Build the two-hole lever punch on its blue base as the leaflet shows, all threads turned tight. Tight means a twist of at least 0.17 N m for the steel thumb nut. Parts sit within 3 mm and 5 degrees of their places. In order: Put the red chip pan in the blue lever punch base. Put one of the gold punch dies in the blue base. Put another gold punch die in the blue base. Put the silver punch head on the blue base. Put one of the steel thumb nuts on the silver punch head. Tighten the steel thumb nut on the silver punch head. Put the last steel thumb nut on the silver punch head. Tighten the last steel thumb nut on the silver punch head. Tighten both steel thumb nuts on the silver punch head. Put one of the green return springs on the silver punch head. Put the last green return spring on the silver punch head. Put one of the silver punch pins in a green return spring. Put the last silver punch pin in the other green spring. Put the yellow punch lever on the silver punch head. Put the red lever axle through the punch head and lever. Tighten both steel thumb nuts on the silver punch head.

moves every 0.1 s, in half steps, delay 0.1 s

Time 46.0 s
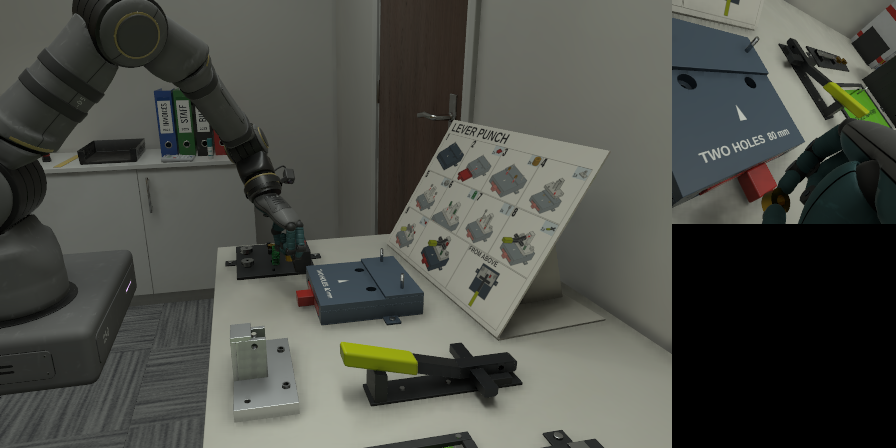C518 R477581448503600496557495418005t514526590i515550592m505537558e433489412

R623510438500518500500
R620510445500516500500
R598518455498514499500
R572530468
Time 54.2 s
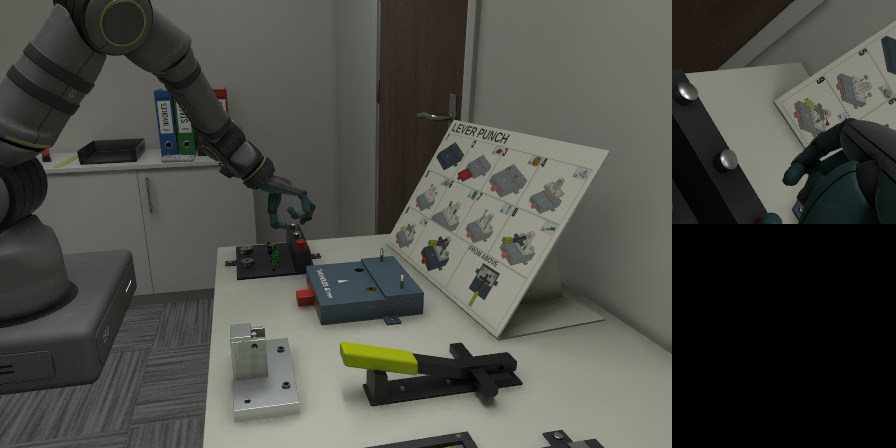C518 R477577480513599493591491540015t514520591i514559592m505536562e429485411

R460504553497450500500
R460512553497448500500
R460520553496448502500
R460534553496448502500
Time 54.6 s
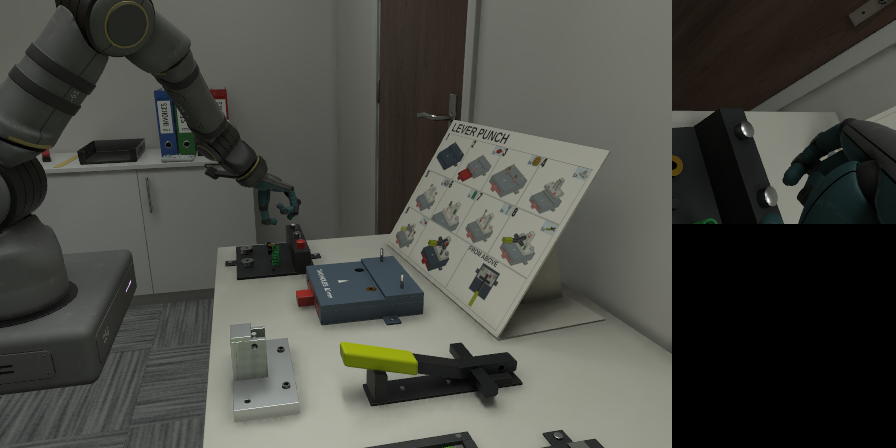C518 R470578489515599494575492566015t514520591i514559592m505536562e430486412

R461548551496450502500
R471556541497460500500e540544519
R482556529498470499500
R491540516
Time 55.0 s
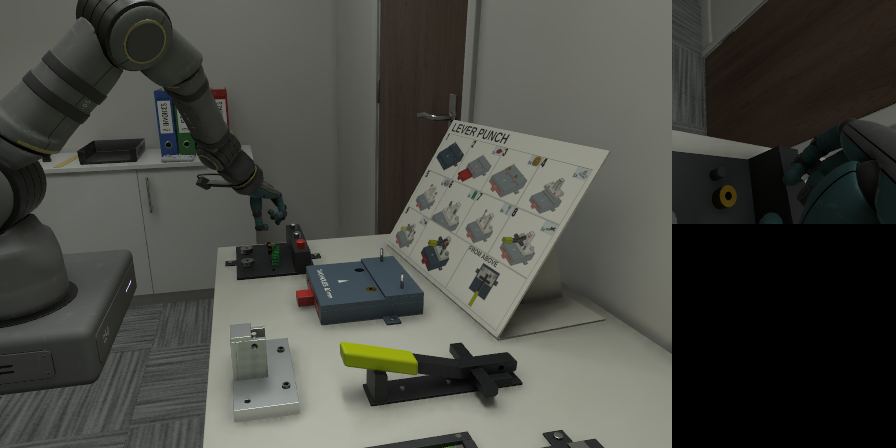C518 R464583497516599496557494582015t514520591i514559592m505536562e434491415

R495522507500492500500
hold
hold
R501500498
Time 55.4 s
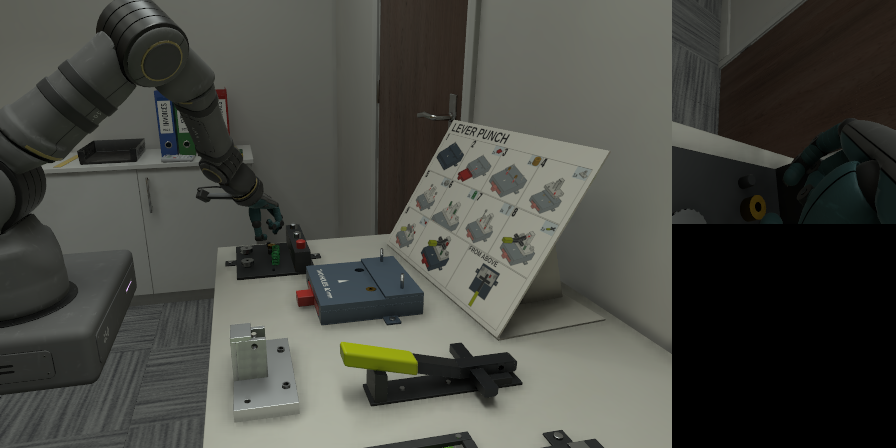C518 R463590500517599497548495588015t514520591i514559592m505536562e438495416

hold
R503508500
R504522498
R506536499502500501500
R506540499
R506534499
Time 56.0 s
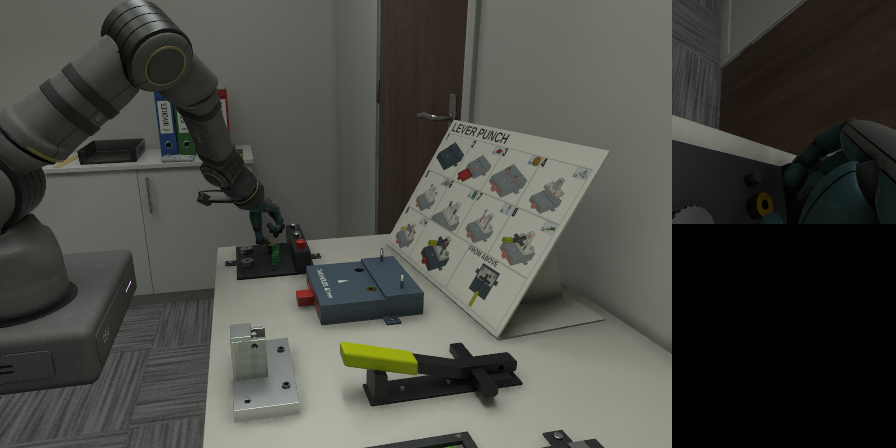C518 R463592500516599497548495588015t514520591i514559592m505536562e439497417

hold
hold
hold
hold
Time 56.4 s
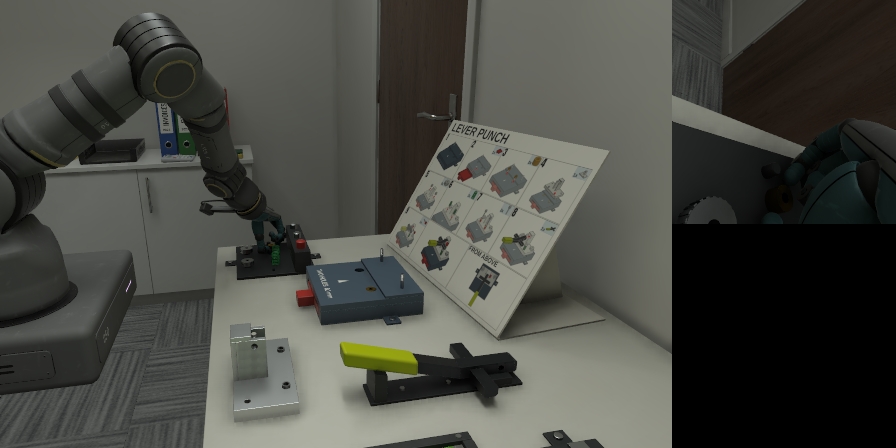C518 R464596500516599497548494588014t514520590i514559592m505536562e441500417

R501502498
R501504498
hold
hold
Rt501499501
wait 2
R501498498t500500501i500499500
R503494500t500502500i500497499m500500498
Rm500500497
hold
R501496498t500502500i500499500m500500497
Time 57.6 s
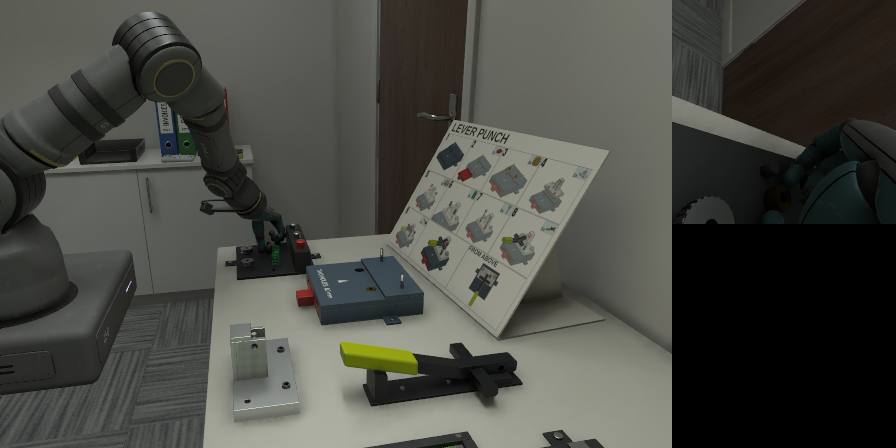C518 R464596500516599497548495588012t514522590i514556591m505536560e441500417

Rt500500501i500500501m500500502
Rt500501500i500499500
Rt500499500i500500501
Rt501504500i501495500
Rm500500501
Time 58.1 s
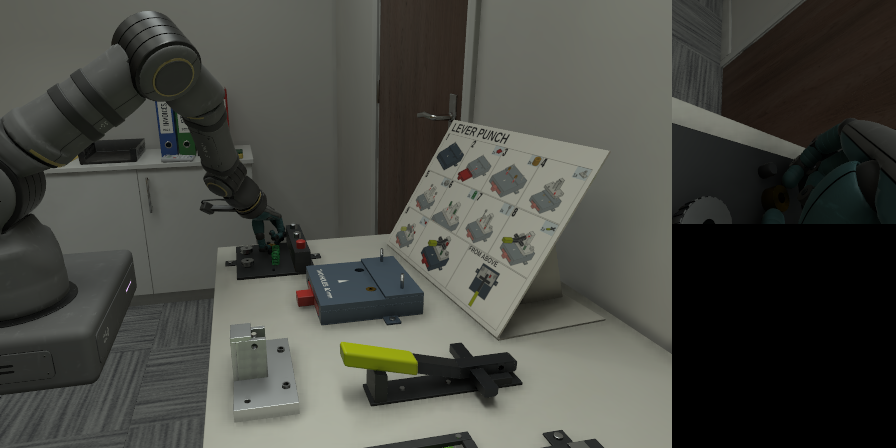C518 R464596500516599497548494588010t514523590i514556591m505536562e441499417

Ri501495500
Rt500503500i500495500
Rt500499499i500499499
Rt500500499i500499499m500500498
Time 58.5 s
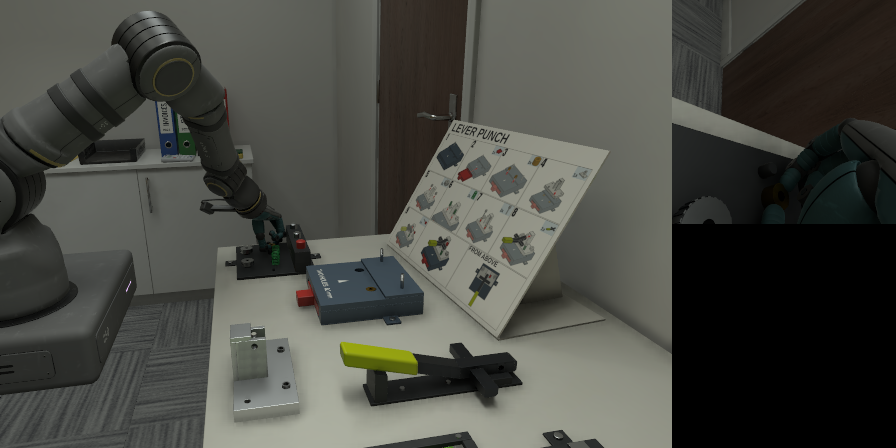C518 R464596500516599497548494588005t515526591i515551592m505536562e441499417

R498482496t500502499i500498499m500500497
R491448491e473460486
R480424476500504500500m500500497e453436474
R467416457500510500500i500497499e438424463
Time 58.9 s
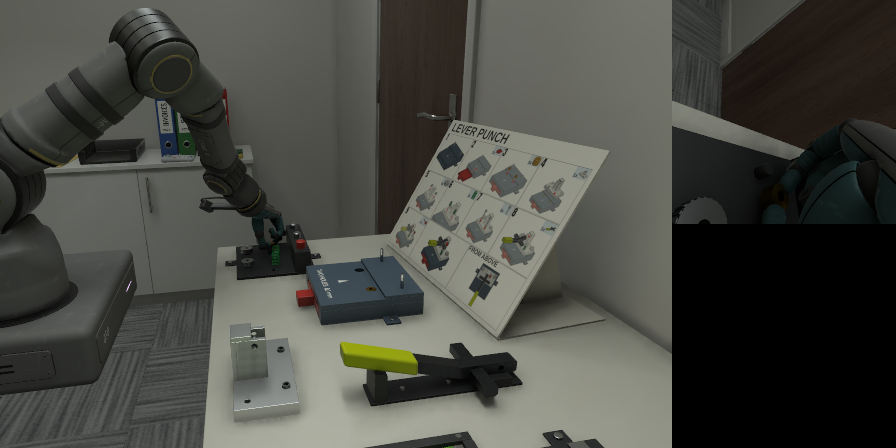C518 R464594499516599497548494587005t515526590i515551592m505536560e440497417

R469434444500522500500
R486458441499536502500t500501499
R507478446499546502500t500501501i500499501m500500504
R522492452499552502500t500504501i500496501
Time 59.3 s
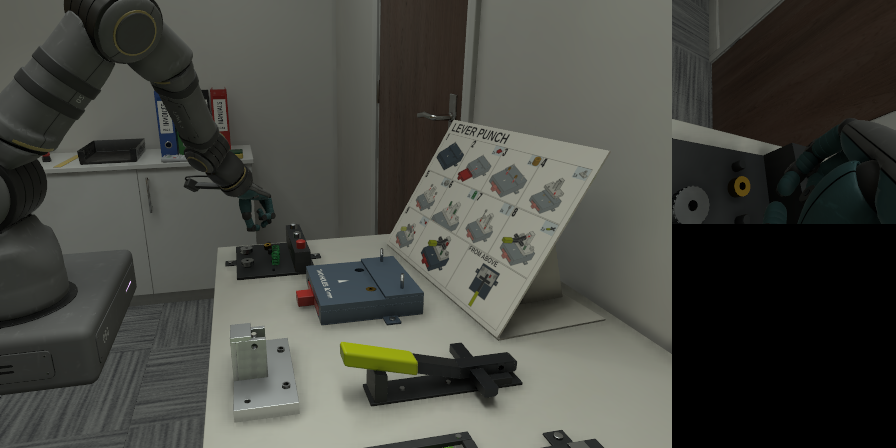C518 R459582492516599496556494583002t515528590i515548591m505536558e431487411

R531496456498554499500t500504501
R534500456498554499500t500505500i501495500
R536498459498554499500t500504500
R526500470500540500500t500504500
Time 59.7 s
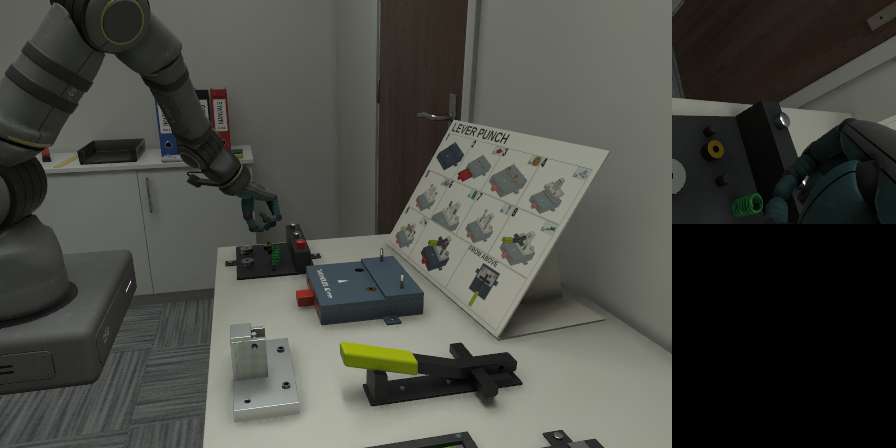C518 R463581485514599492577495564000t515531591i516545592m505536562e428485412

R516500482t500504500
Rt500501499i500498499
R502498497t500502498i500496498m500500498
hold
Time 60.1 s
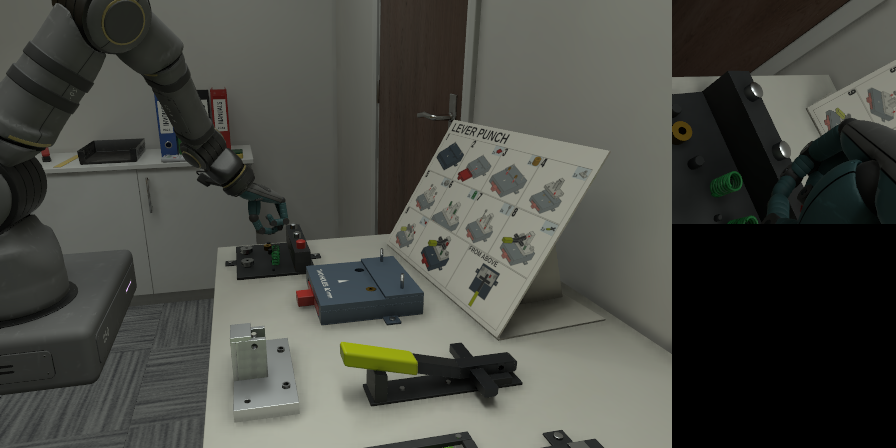C518 R466582481512599489587495550000t515534591i516544592m505536562e428485412

Rm500500497
R500500500500504500500i501498498
R497502508503518500500t500498500i500503499m499500500
R494506518504534501500t500491500i499511500m500500502
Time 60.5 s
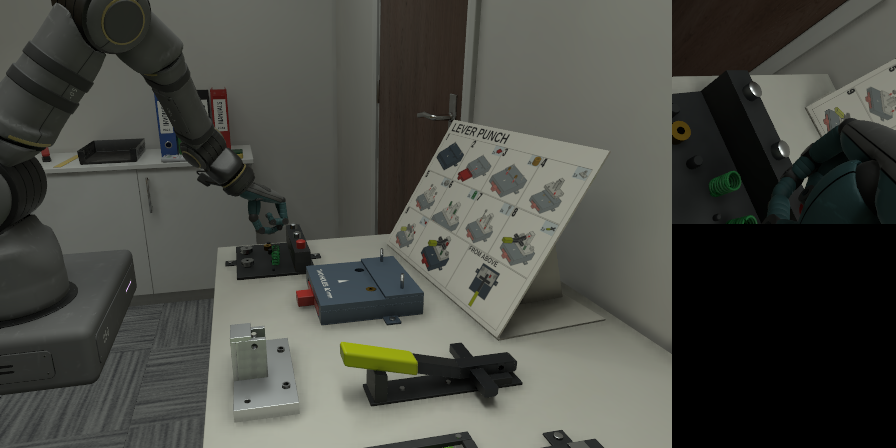C518 R466581481512599489587495549000t514533590i516542592m506536559e428485412

R491508526507546500500t500487500i498515500m500500502
R491508530507550500500t500488501i498513500m500500502
R489508529507552500500m500500502
R489508529507552500500t500497500
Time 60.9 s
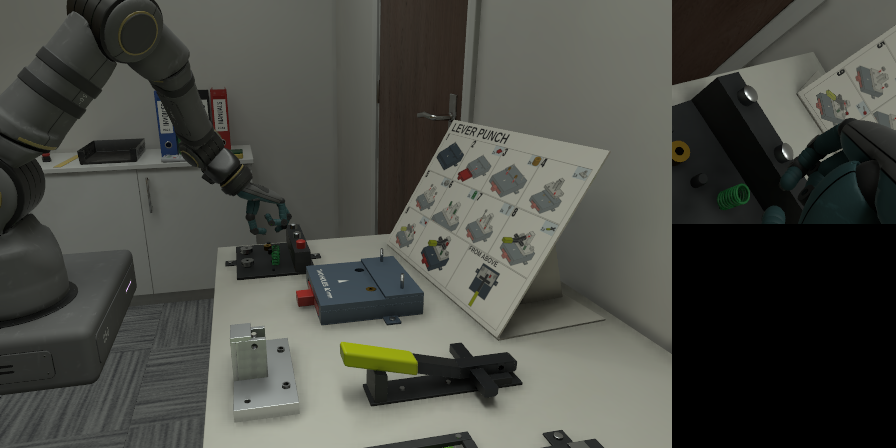C518 R465582485510599490595494530010t514523590i515555591m505536561e430488418

R489508529508554499500
R489508529508554499500
R489508529508554499500
R489508529507554500500
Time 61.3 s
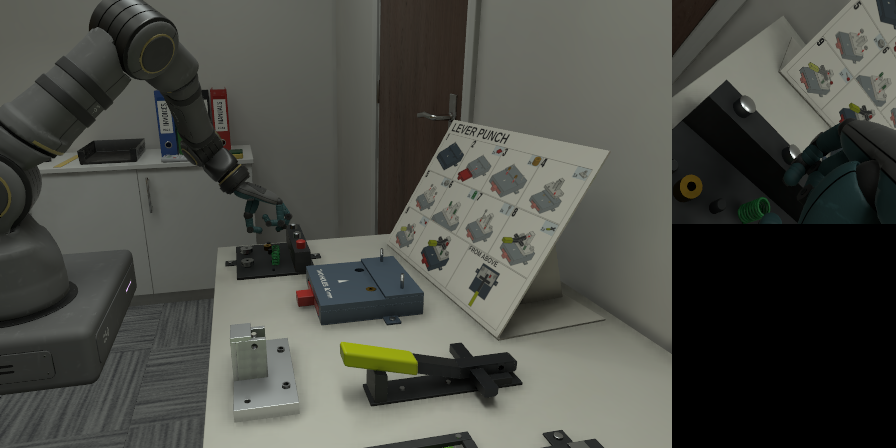C518 R463584489507599492600493505015t514520591i514558591m505536562e432493426

R492508529507554500500
R492508529507554500500
R491508530508552499500
R490510527507550497500
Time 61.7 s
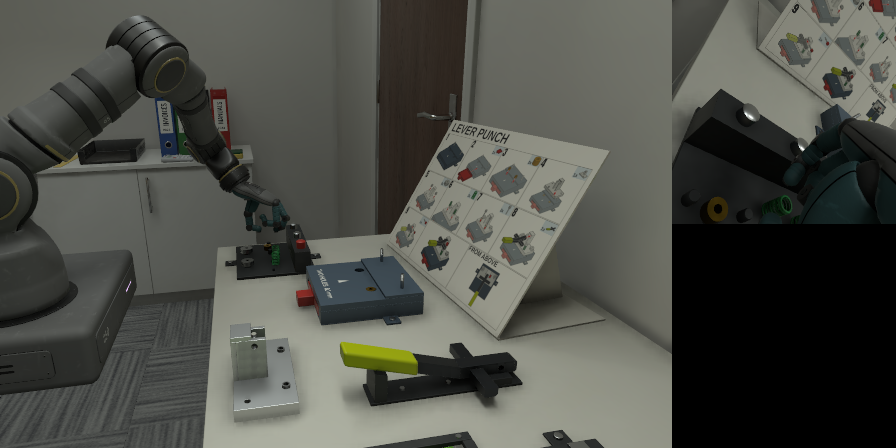C518 R462585495505600494596494472015t514520590i514558591m505536562e433500434

R491520523506544499500
R493526517506536499500
R495522511504524501500
R499514504
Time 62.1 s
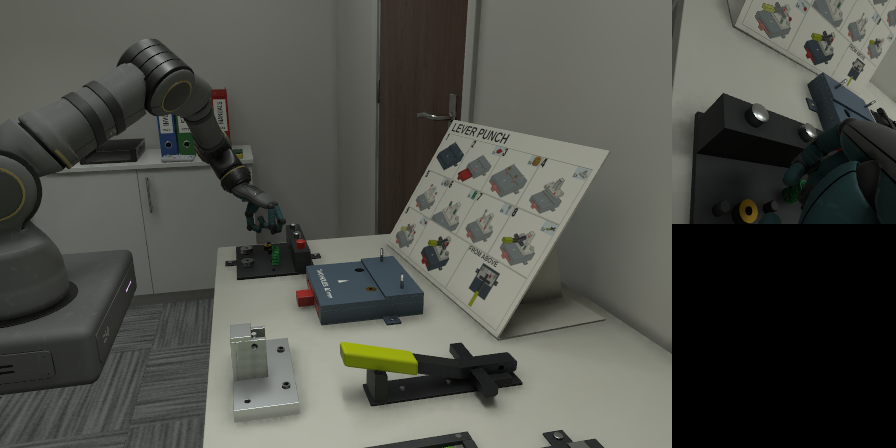C518 R460588499504600496586494449015t514520590i514558591m505536562e432507441

hold
hold
hold
R501500498
R502514497
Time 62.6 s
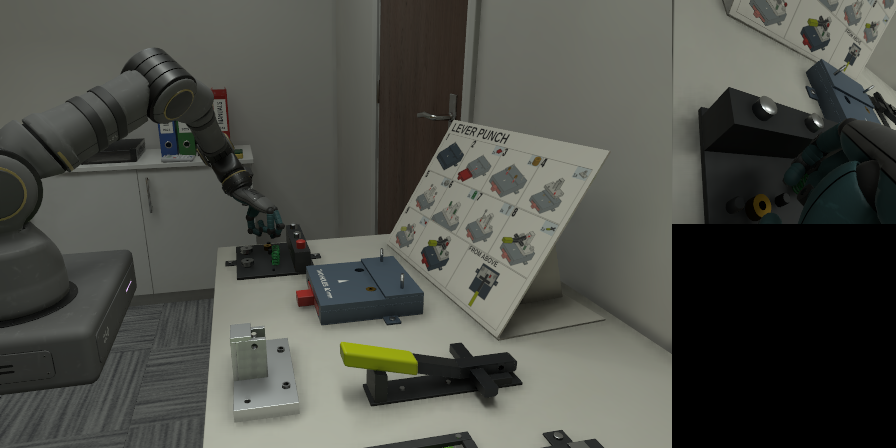C518 R460590500504600497583495444015t514520590i514558591m505536562e432509443

R505528493498500499500
R506538495
R506538495
R502526497
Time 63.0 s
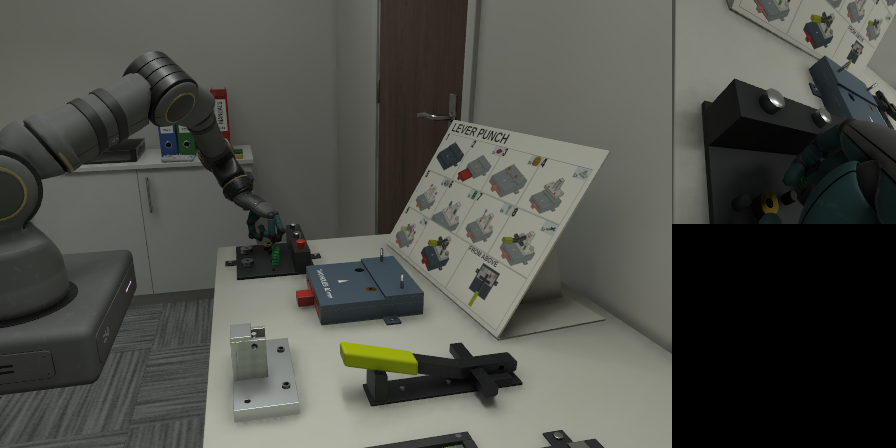C518 R460592499504600497583495444015t514520590i514558591m505536562e432511444

hold
hold
hold
R501496498t500502500i500498500
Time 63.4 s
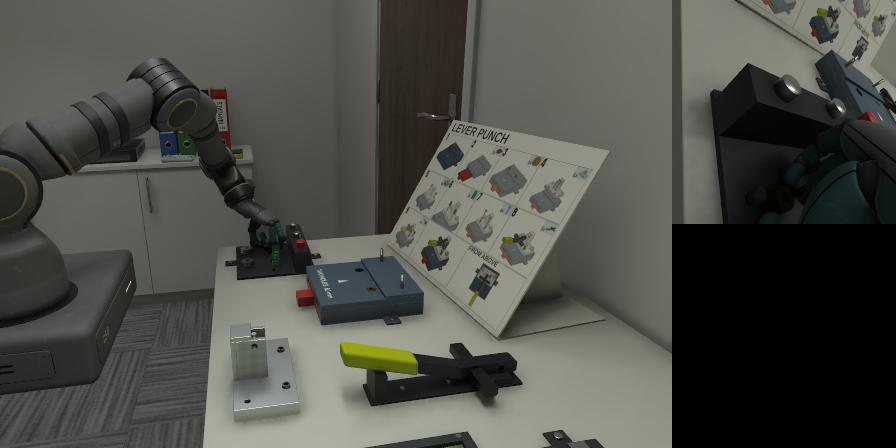C518 R461596499505600497583494444015t514520590i514558591m505536562e433513444

R501492498m500500499
Rm500500498
Rt500502500i500498500m500500497
Rt500501500i500499500m500500501
Ri500498500m500500501
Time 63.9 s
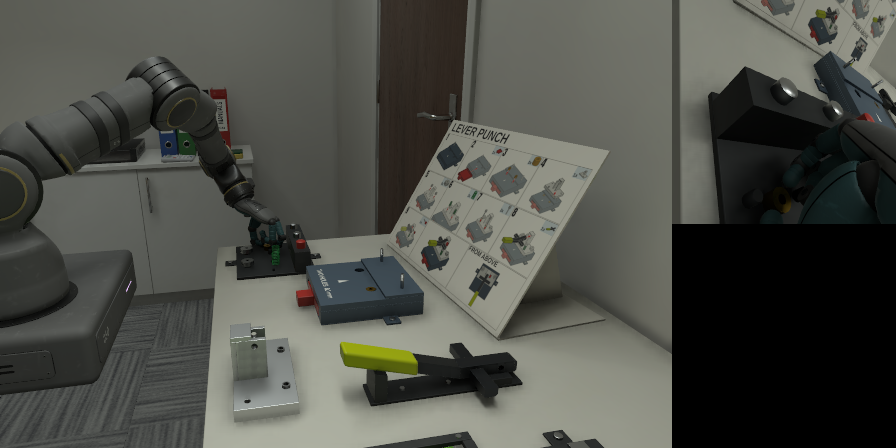C518 R461596499505600497583494444012t514522590i514556591m505536561e432512444

Ri500501500m500500502
hold
Ri500501500
R500500497
hold
hold
R501500498
hold
hold
Rt500505500i500495500
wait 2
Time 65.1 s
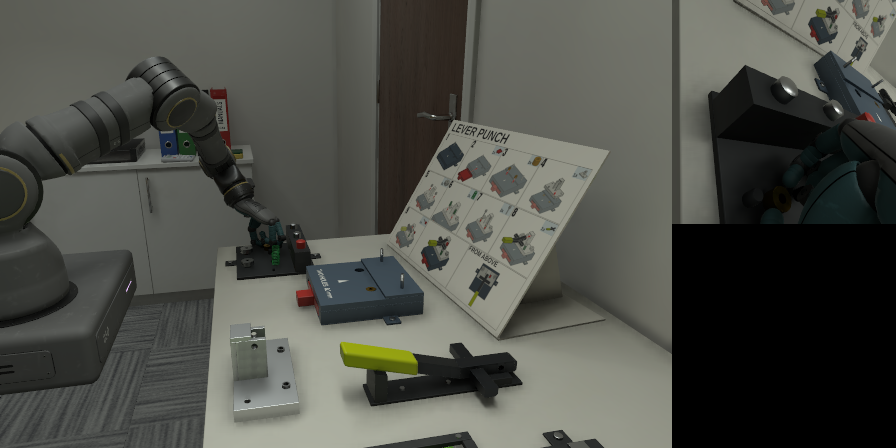C518 R461596499505600497583494444010t514523590i514556591m505536562e433512444

Ri500495500
Rt500498499i500499499
Rt500499499i500498499m500500498
R502482497t501501499i501498499m500500497
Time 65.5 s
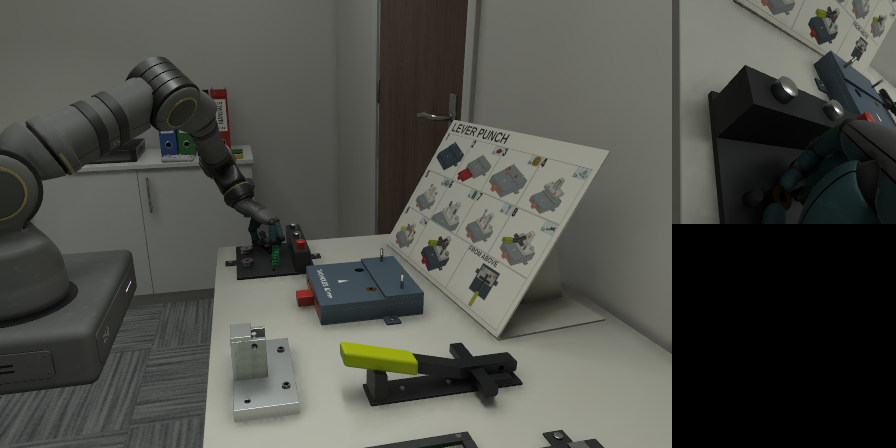C518 R461596499505600497583494444005t514526591i515552592m505536562e433512444

R505452493i500498500
R517424480500506500500m500500498
R538406461500514500500m500500498
R561414435500522500500t500502499i500498499
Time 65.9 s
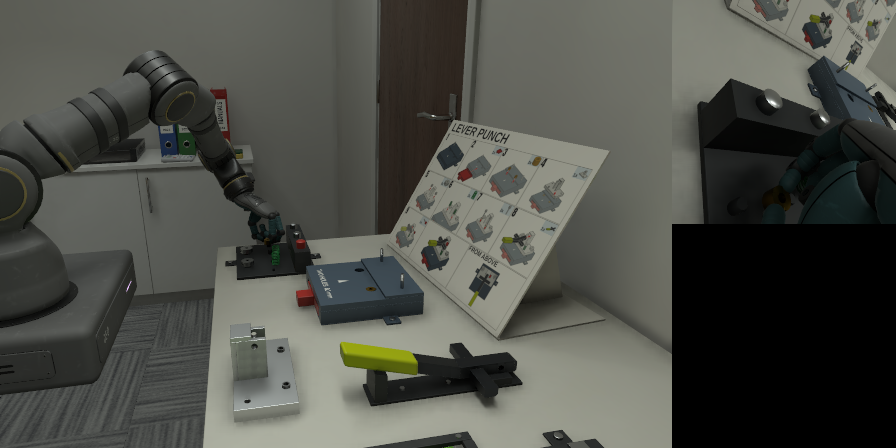C518 R461591498505600497582494444005t515526590i515551592m505536559e432509442

R579436416500528500500
R590462402500530500500
R596482396500532500500t500502500
R598492393500534500500
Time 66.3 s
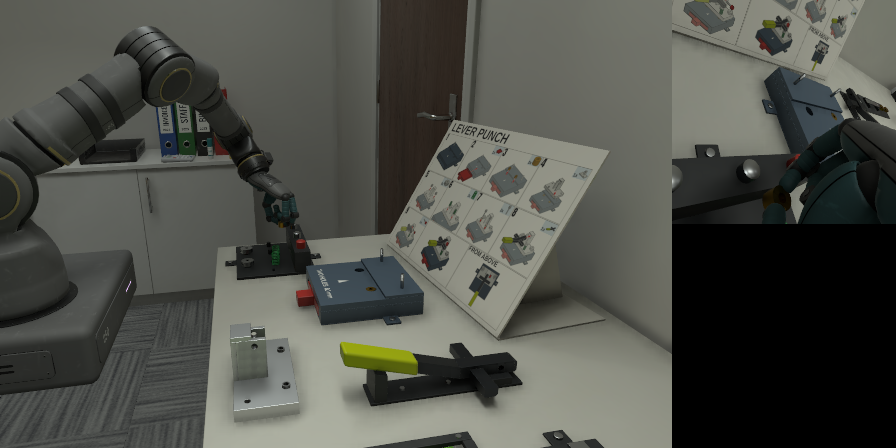C518 R472579487504600496574494433005t515526590i515551591m505536558e434502434

R598496393500534500500
R598498393500534500500
R598498393498534499500e533516457
R595508398498534499500e532524462
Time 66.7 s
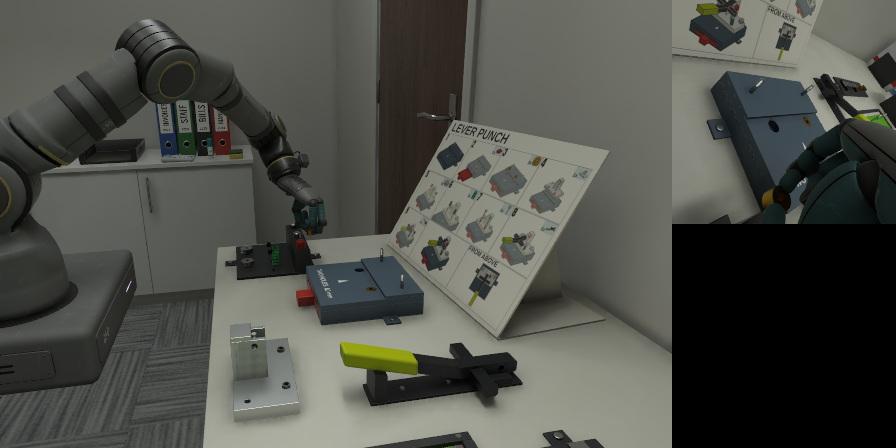C518 R487579471503600496561495421005t515526590i515551591m505536558e439501426

R587524405498530499500
R569540424500524500500
R546552449500516500500
R524548473
